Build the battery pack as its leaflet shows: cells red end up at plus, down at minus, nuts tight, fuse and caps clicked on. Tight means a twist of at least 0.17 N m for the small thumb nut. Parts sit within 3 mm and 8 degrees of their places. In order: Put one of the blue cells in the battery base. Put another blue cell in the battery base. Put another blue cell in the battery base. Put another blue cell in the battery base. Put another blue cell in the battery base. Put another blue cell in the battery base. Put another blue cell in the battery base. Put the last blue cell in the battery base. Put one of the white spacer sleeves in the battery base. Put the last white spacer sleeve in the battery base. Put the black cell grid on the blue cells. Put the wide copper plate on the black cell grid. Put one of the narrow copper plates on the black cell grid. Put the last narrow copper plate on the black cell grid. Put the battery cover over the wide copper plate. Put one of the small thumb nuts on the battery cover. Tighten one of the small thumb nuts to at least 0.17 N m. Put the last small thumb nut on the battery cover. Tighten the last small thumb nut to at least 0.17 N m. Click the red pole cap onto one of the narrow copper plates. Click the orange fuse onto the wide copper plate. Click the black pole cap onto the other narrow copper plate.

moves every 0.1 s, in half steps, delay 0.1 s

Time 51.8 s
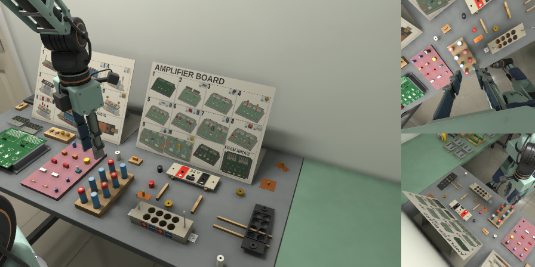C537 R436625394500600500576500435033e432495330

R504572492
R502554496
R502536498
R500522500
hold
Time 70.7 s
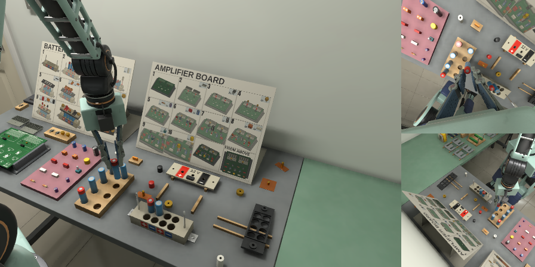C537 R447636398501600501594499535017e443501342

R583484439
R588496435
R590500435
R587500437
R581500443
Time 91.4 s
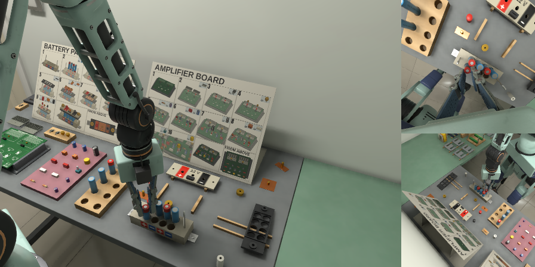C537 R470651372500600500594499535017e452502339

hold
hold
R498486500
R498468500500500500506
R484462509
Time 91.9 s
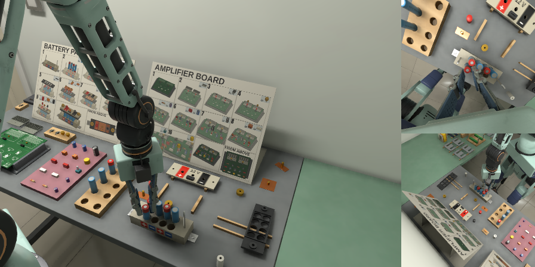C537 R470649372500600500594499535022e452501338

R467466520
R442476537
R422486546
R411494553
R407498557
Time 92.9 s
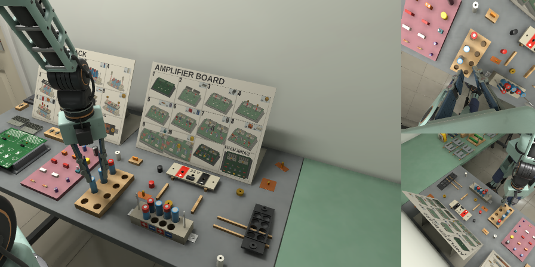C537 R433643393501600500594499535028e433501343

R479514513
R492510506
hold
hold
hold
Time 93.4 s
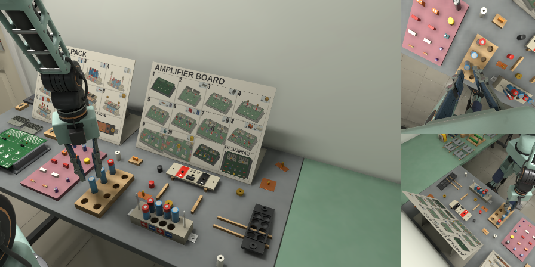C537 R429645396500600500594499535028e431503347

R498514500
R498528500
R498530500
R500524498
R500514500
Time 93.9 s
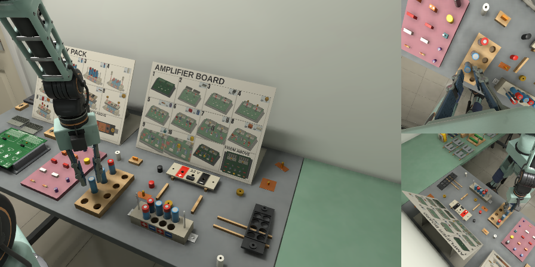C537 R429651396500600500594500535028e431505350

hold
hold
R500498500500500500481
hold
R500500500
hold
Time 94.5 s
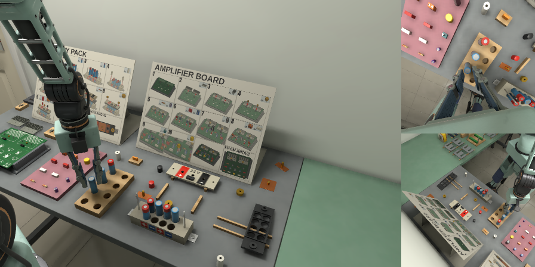C537 R429652396500600500594500535021e431506352

hold
hold
R500498500
R500482500
R502460500
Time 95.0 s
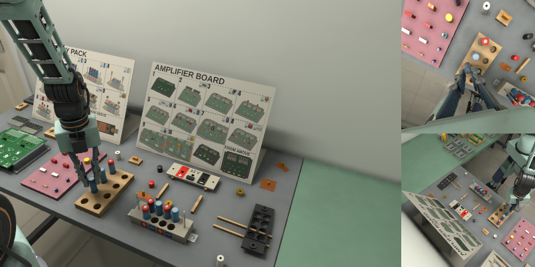C537 R429651396500600500594500535017e431506352

R508440498
R518430497
R542434494
R567446488
R587464479
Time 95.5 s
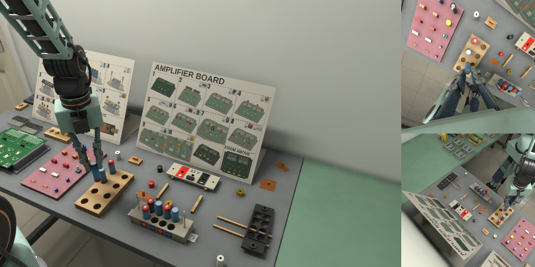C537 R435635395500600501594499535017e433499339

R597476473500500500500
R598488464
R596496457
R591502447
R583504439
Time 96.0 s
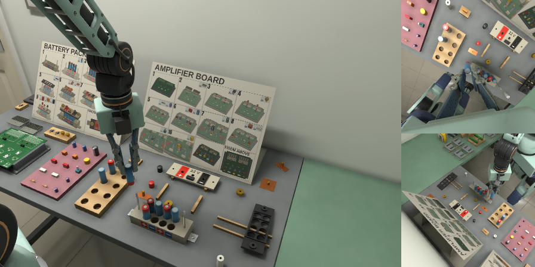C537 R461630386500600501593500536017e441496330

R564510434
R548514435
R529520450
R516526467
R505538484
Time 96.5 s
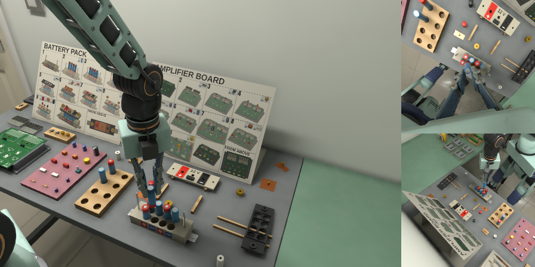C537 R475634370500600501594500535017e446495325

R500546496e516516537
R500538500e512516535
R500524500
hold
R500504500
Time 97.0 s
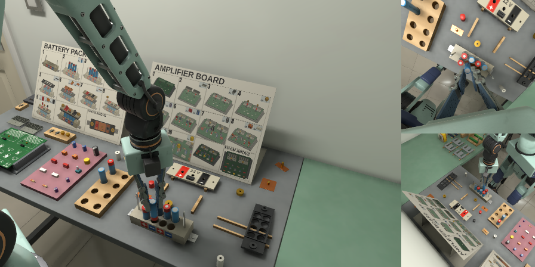C537 R476643369500600500593500535017e450498332

hold
hold
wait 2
R498502500
R498506500
R500510500
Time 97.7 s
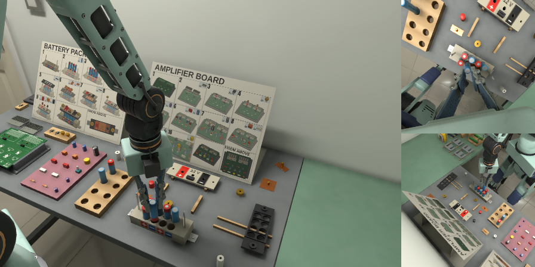C537 R476644369500600501594499535017e450498333

R500510500
R500510500
R500512500
R500512500
R500512502
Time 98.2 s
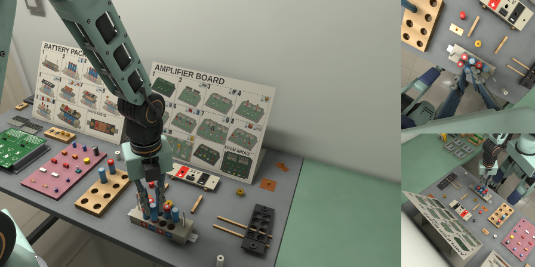C537 R476647369500600501594500535017e452500335

R500510500
R500510500
R500510500
R500512500
R500512500
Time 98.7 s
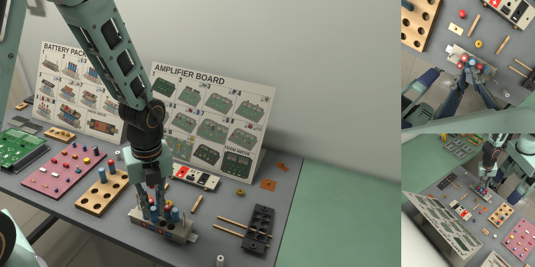C537 R476650369500600501594499535017e453501337

R500508500
hold
R500500500
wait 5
R500500500500500500510
R500500500500500500505
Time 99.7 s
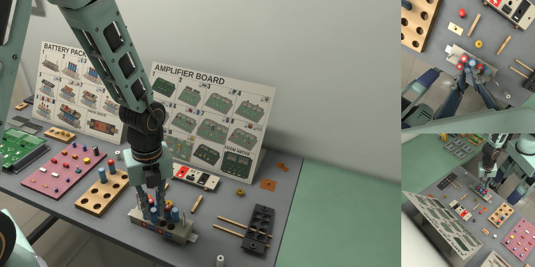C537 R476651369500600501594499535017e454502339

hold
hold
R500494500
R500478500
R494466506500500500506
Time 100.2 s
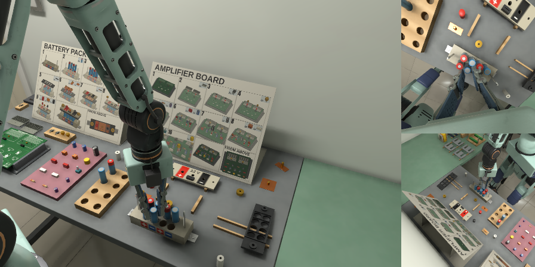C537 R476650369500600501594500535022e454502338

R481464521500502500500
R466470542500506500500
R450480565500508500500
R438490578500512500500
R432496582500514500500
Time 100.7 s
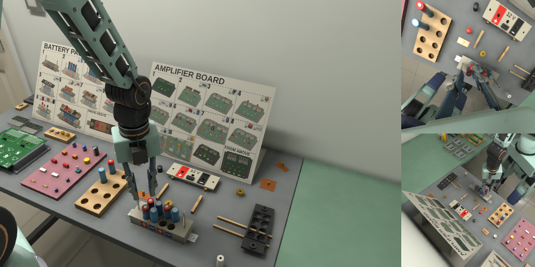C537 R467642380501600501595499531028e446499336

R431498584500516500500
R432502582500516502500
R433502584500516502500
R434504582502514500500
R438506574502512500500
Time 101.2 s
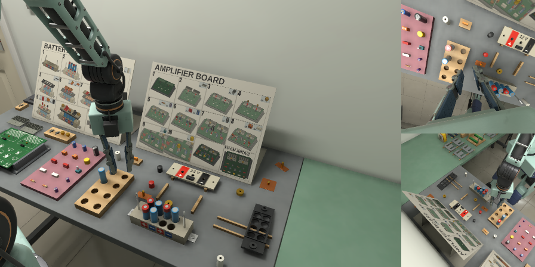C537 R448642403501600500599499516028e437504348

R449508561502510502500
R464508544502506502500
R479512525
R489512515
R496508504
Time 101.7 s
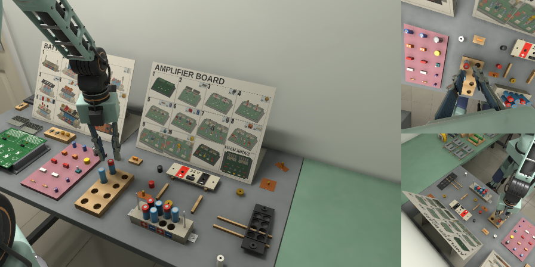C537 R438645415500600500599500510028e431510356

hold
hold
hold
R500514502
R500528502
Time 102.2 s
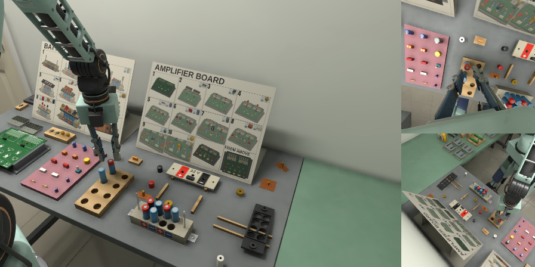C537 R437646415500600501599500510028e431510357

R500532500
R500526500
hold
R500504500
hold
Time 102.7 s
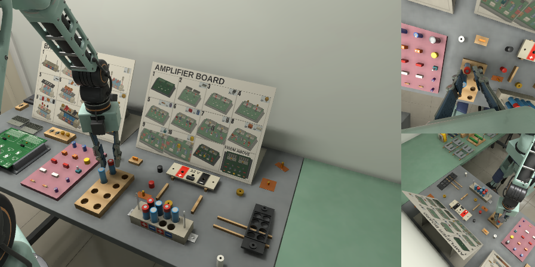C537 R437652416500600501599500510028e431514361

R500500500500502500481
hold
hold
hold
hold
hold
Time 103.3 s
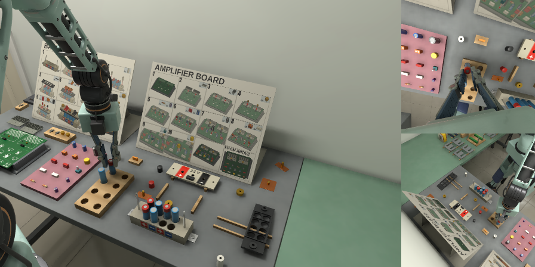C537 R437652416500600501600500509017e431514361

R500490500
R500472500
R502452498500498500500
R508438492
R519434479498496500500
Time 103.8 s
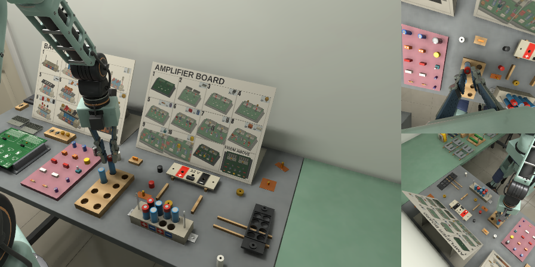C537 R437646415500600501599500510017e431511357

R536438460498494500500e507460446
R551454443500492500500
R560468431500490500500
R568480426498488500500
R568488426498486500500
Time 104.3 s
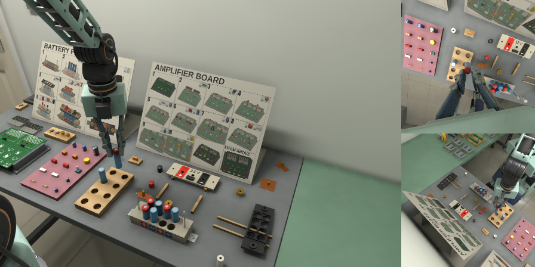C537 R448632403500600501599500516017e435500342

R570494422498486500500
R568498422498488498500
R568502424498488498500
R570506424498488500500
R564510428500490500500
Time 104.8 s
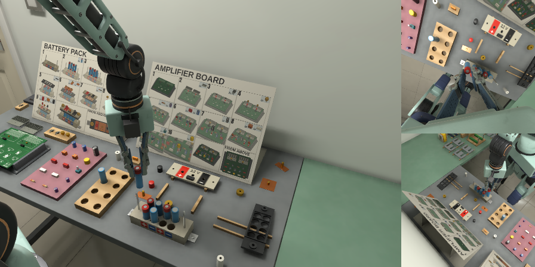C537 R467630383500600501596500529017e441495330

R555512437500492498500
R543516451498494498500
R528522470
R515532485
R506542494
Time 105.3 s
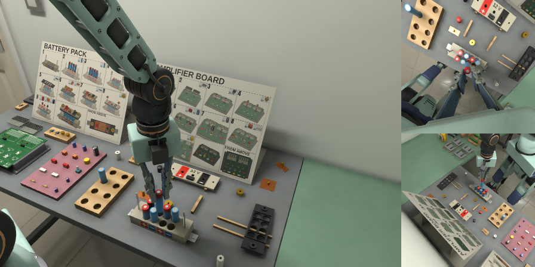C537 R481635368500600500594500535017e447495326

R500542498
R500530500
R500516500
R500506500
hold
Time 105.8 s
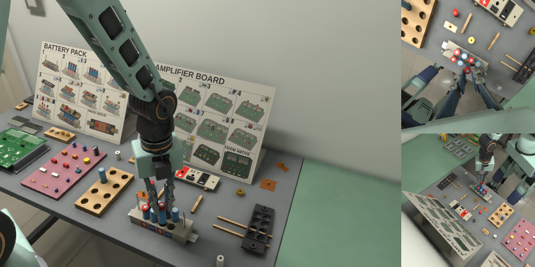C537 R481643367500600500594500535017e452499333

hold
R500498500502498500500
R500500500
R498502498502500498500
R498506498
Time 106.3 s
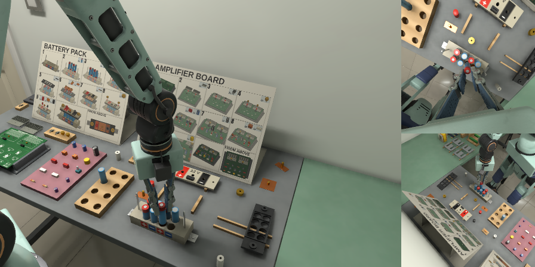C537 R481644367500600501593499536017e452498332

R500508500
R500512500
R500512500
R500510500
R500510500
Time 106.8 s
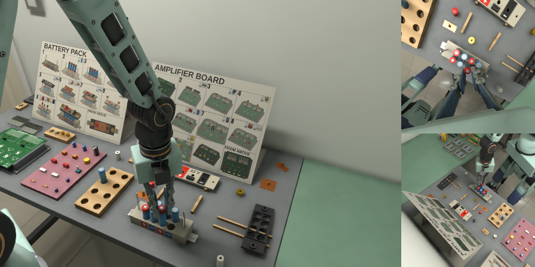C537 R481646367501600501594498535017e453499334

R500512500
R500512500
R500510500
R500510500
R500510500
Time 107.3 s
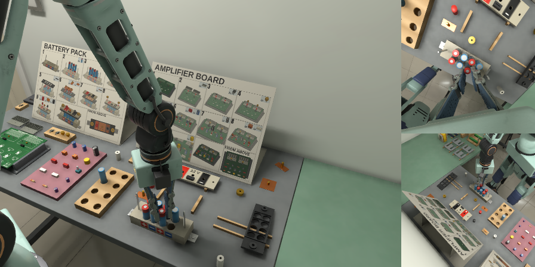C537 R481649367501600501594498535017e455501336

R500512500
hold
R500502500
hold
hold
R500500500500500500510
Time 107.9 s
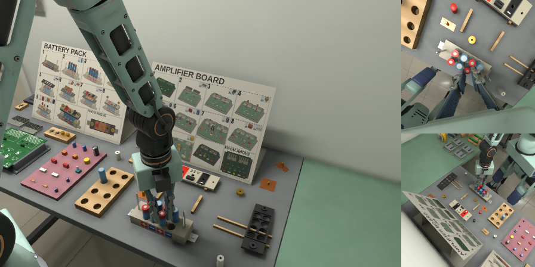C537 R481651367501600501594498535017e456502338

R500500500500500500505
hold
hold
hold
hold
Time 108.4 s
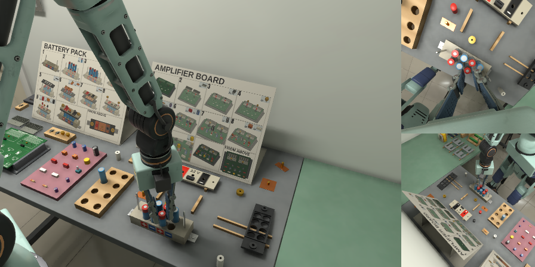C537 R481651367501600501594498535022e456502338

R500496500
R500480500e481490491
R494466504500500500506e471484482
R477464519
R458468534500502500500
R437478552498504500500
